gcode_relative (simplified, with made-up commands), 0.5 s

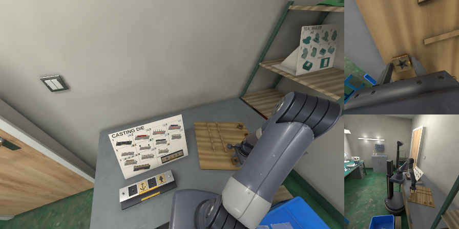R 395 -194 29, 0 -1 -100, 99 14 0, 54. Base. Head 9 45. Camera 21 165 765, 70 11 -71, 16 -99 0

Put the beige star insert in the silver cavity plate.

G91 G1 X-0.3 Y0.5 Z0.1 A0.0 B0.0 C0.0 S31.8
